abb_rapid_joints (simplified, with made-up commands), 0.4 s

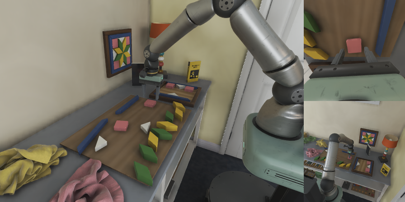R joints -13 40 -18 94 15 49 73, 597 -4 57, -1 0 -100, 100 9 -1, 62. Torso joints 323. Base. Camera 246 719 446, 38 -80 -46, -90 -44 3
MoveAbsJ [-12.7,39.8,-18.5,93.6,15.3,49.5,72.9], v10, fine, tool0;
g_MoveTo 62.2;
Set_torso [323.1];
Set_base [0.0,0.0,0.0];

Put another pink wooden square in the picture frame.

MoveAbsJ [-12.0,40.1,-17.8,94.4,15.9,47.7,71.6], v10, fine, tool0;
Set_base [-0.2,0.0,0.0];
